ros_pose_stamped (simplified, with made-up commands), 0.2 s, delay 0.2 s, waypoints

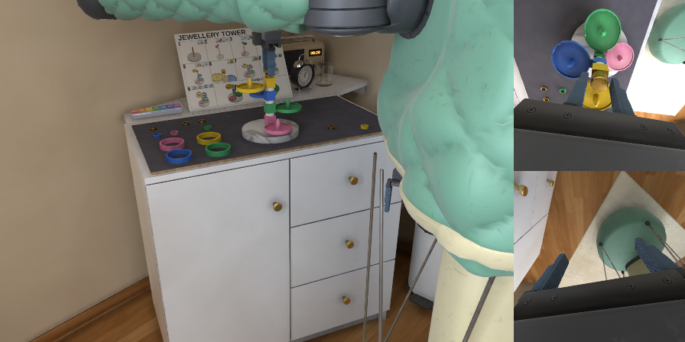R 442 -82 657, -14 10 -98, -56 -83 0, 110. L 745 261 1011, 0 0 -100, -99 -12 0, 36. Camera -634 472 1329, 90 -11 -42, -13 -99 -3
right_pose: {position: {x: 0.4416, y: -0.0818, z: 0.6568}, orientation: {x: -0.953, y: 0.292, z: 0.083, w: 0.026}}
right_gripper: {position: 0.1100}
left_pose: {position: {x: 0.7448, y: 0.2609, z: 1.0115}, orientation: {x: 0.749, y: -0.662, z: -0.001, w: 0.002}}
left_gripper: {position: 0.0357}

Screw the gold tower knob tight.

right_pose: {position: {x: 0.4413, y: -0.0817, z: 0.6558}, orientation: {x: -0.953, y: 0.290, z: 0.082, w: 0.026}}
left_pose: {position: {x: 0.7441, y: 0.2610, z: 1.0108}, orientation: {x: 0.967, y: -0.255, z: 0.000, w: 0.003}}
